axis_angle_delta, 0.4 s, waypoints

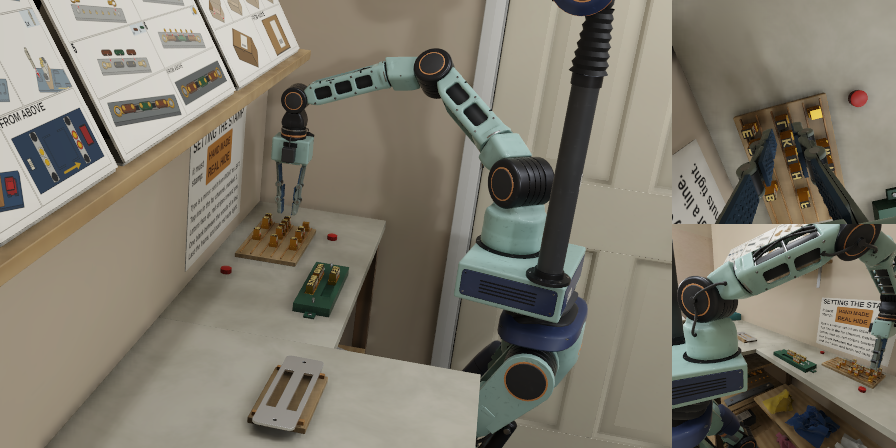R 629 -125 896, 0 0 -100, -97 -22 0, 24. Base. Camera -293 1864 1665, 34 -87 -35, -91 -40 10

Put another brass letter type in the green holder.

position: 0.1 0.0 -2.3; rotation: -0.08 -0.10 -0.99 0.5
base: 0.0 0.0 0.0
